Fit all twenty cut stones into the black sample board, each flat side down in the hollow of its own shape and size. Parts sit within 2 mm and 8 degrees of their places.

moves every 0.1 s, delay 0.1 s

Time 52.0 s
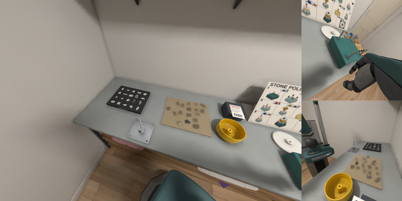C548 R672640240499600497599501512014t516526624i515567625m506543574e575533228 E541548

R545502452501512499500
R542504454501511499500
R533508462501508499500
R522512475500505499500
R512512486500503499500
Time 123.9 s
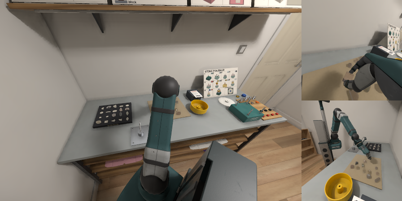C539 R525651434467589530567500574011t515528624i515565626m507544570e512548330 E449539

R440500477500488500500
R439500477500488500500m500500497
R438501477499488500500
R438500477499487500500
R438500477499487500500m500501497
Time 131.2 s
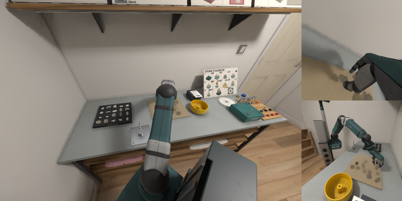C539 R539656456499600500524500597016t515525624i515569626m506543574e518567349 E449539

hold
R500506500t500501500i500497499
R500511500t501506499i501493498m500500498
R499513500t500501500i500498500m501500500
R499511499t500504499i500496499m500500498
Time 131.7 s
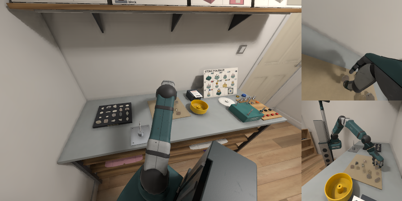C539 R539659457499600500524500597012t516527624i516566624m506543573e519568350 E449539

R500506500t500505499i500495499m500500497
R500502500t499500500i499500500m500500501
Rt500502500i500498500m500501500
Rt500503500i500497500m500500497
Rm500500497
Rt501505499i501496499m500500497
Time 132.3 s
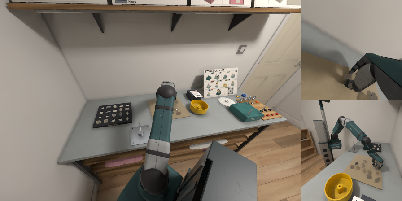C539 R539662457499600500524500597008t515530624i516563625m506544571e519569350 E449539

Rt501506499i501495499m500500497
R500501500t500506499
R500499500m500500497
R499490500i500494499m500500497
R496480498m500500497
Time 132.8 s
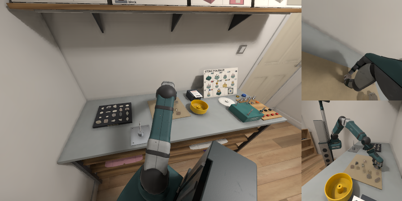C539 R539661456499600500524500597006t515531624i516563625m506544567e519569350 E449539

R482476492500498500500t501506498
R467478486500495500500t501507498i501493498m500501498
R454485481500493500500
R446492477499492500500
R443497477499491500500
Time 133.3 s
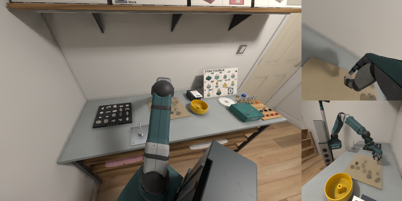C539 R520651449499600500514500599007t516532624i515562625m507545563e510557342 E449539

R442499477500490500500
R441500476499490500500
R440500476499490500500
R440500476500489500500
R440500476500489500500
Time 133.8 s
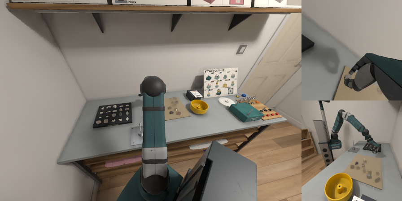C539 R489651436499600500495500600007t516532624i515562625m507545563e500550333 E449539

R440500476499489501500
R440500476499489501500
R440500476500488500500
R440500476500488500500
R440500476499488501500
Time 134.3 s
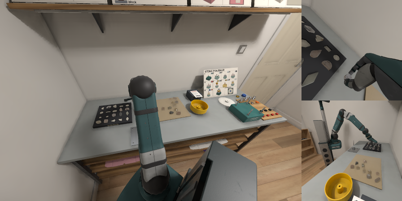C539 R458651423499600500473500596007t516532624i515562625m507545563e490547328 E449539

R440500475499488501500
R440499475500488501500
R440499475500488501500
R440500475500488500500
R441501476500488500500
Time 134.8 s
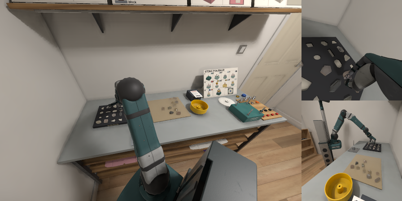C539 R427650411499600500452500588007t516532624i515562625m507545563e480547324 E449539

R445503477500490501500
R451505479500491501500
R465510485500494500500
R479513491500496500500
R490511495t499506499i501493498
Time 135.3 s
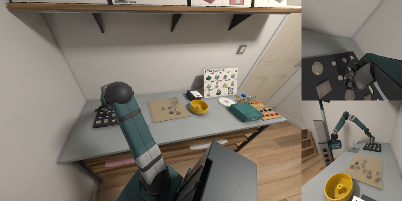C539 R406655402500600499440500580007t516532624i515562625m507545563e471551324 E449539

R496506498
hold
hold
R500500499
Rt501507498
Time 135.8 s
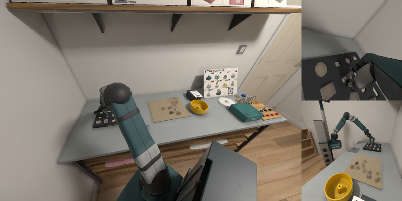C539 R405656402499600499440500580007t514531624i515562625m507545563e470552325 E449539

hold
R500502500499501501500
R500505500
R500506500
R500505500
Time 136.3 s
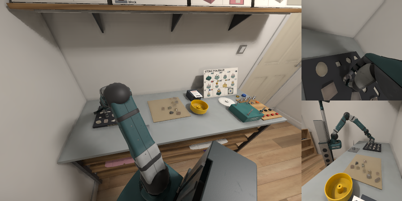C539 R405658402498600499441500580007t515531624i515562625m507545563e469553325 E449539

R500504500500500500500
R500503500
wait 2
R500500500
hold
Rt501505499i501495499
Rt500502500i500498500
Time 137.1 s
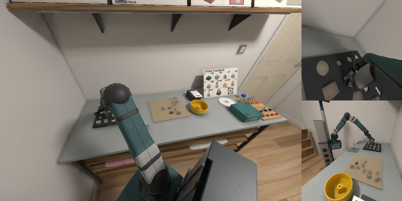C539 R405659402498600499441500580007t515531624i515562625m507545563e469553326 E449539

R500501500t500499500i500501500
Rt500497500i500503500
Rt500497500
hold
Ri500502500
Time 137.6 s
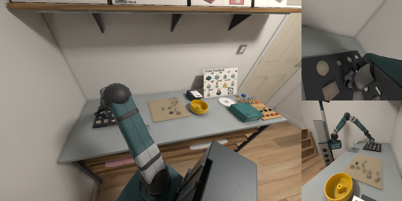C539 R405660402498600499441500580012t514528624i516565625m507545563e469553326 E449539

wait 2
R500499500
R501497500
R502490500m500499503
R506482501t501499500i500501500m500500506
R521481504502500498500m500498507
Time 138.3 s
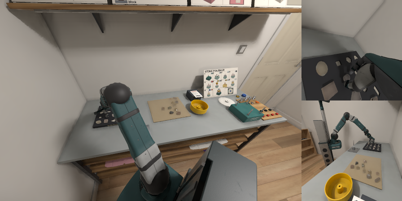C539 R406655402499600499441500581012t514528624i516566625m507544566e471551324 E449539

R537484507503500496500m500500505
R549490510504500495500
R556495511504500494500m500500502
R559499512504500493500m500500502
R561500513504500493500m500500502
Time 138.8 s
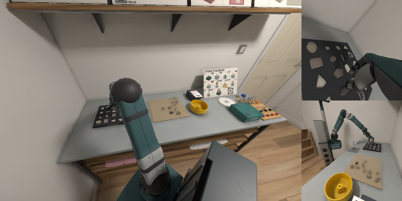C539 R432651406508599506441500581013t515527624i516567625m507543571e482545321 E449539

R561500513505501493500m500500502
R562500512505502493500m500500502
R562500512504502493500
R562501513504502493500
R562501513505503493500
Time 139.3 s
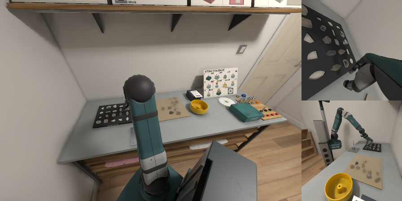C539 R461650412519597513443500582013t515527624i516567625m507543574e490542319 E449539

R562501513505503493500
R562500513504504493500
R562500513504504493500
R562500513504504493500
R563501513504504493500
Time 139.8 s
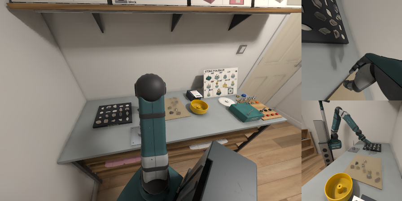C539 R493651418532593519448500586013t515527624i516567625m507543574e499541320 E449539

R563501512504505493500
R563501512504505493500
R562501512504505492500
R561502513504504492500
R557504511504504493500
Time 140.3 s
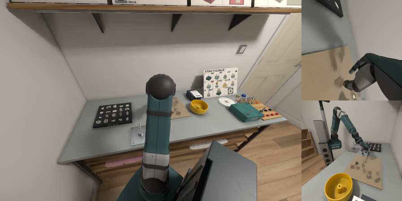C539 R526651425546586522456500590013t515527624i516567625m507543574e508544324 E449539

R550507510503504494500
R536512507502503495500
R522514504
R511509501501501499500
R504503500
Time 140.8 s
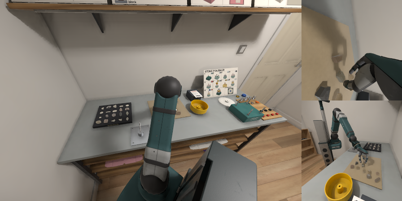C539 R546656428554581522461500592013t515527624i516567625m507543574e516549331 E449539

hold
hold
R500506500500499499500
R500512500501499499500
R499513500501499499500
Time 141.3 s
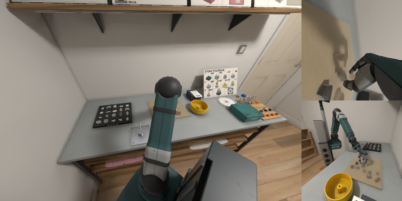C539 R546659428554581523460500592013t515527624i516567625m507543574e516550332 E449539

R499511500
R500507500
hold
hold
hold
Rt500505500i500496500
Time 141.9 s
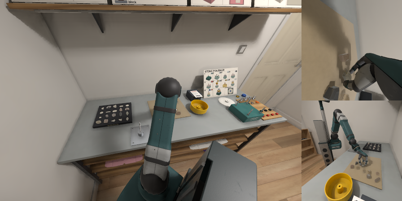C539 R546662429555580524460500592013t515527624i516567625m507543574e517552334 E449539

hold
Ri500496500
R500501500t500504500i500496500
Rt500501500i500499500
Rt500501499i500498499m500500499
R500500500499502503500m500500498
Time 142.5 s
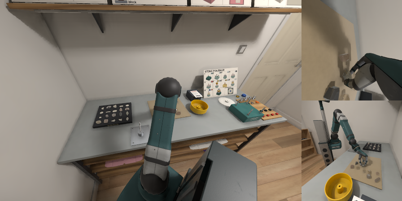C539 R546662429555580524460500592007t515531625i515564626m507543574e517552334 E449539

R501499501497506508500t500504499i500496499
R502498502496510511500i500497500m500500498
R502498502496511512500
R502499502496512513500t500503500
R502499501497513513500
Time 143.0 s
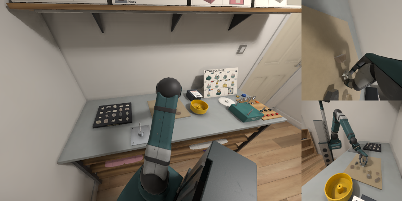C539 R546662429543590512474500597007t515532624i515564626m507543571e518552335 E449539

R502499501497513512500
R502499501498513512500
R502499501499514511500
R502499501500514511500
R502500501501514511500
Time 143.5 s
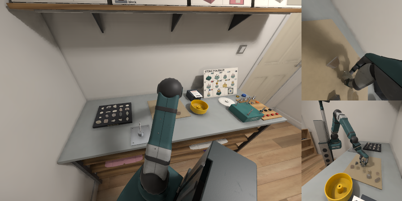C539 R546662429523597500500500600007t515531625i515563626m507543571e519553335 E449539

R502500500501515511500
R502500500501515510500
R502500499502514510500
R502500499503514510500
R502500499503515510500
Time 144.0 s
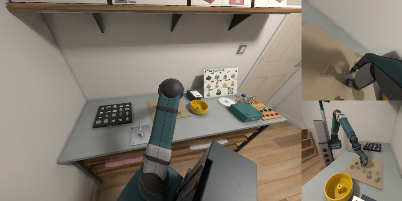C539 R546662429503600499527500596007t515531625i515563626m507543571e520553335 E449539

R502500499503515510500
R502500499504514509500
R502500499505514509500
R502500499506514509500
R502500498506514509500
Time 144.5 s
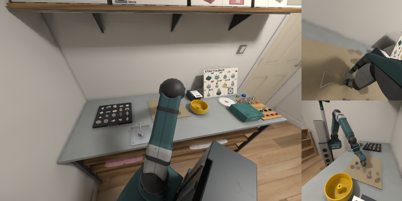C539 R547662429487599507550500587007t515531625i515563626m507543571e521553335 E449539

R502500498506514509500
R501501498505510507500
R501501499
R501500500501501500500
R500500500
